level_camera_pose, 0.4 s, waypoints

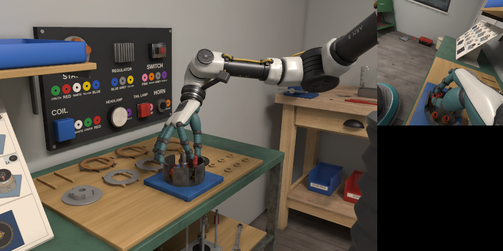R 10 302 805, 23 94 -26, -69 -3 -72, 50, tips 19 33 126, 21 56 126, 4 139 114, -16 134 108, -35 118 91. Base. Camera 405, 0 27 96, 100 -1 0
R503575451523594474431497428050t500500500i500500500m500500500r500500500l500500500 B500500500

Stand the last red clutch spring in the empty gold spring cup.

R502581451523594474431497428034t501504499i499495499
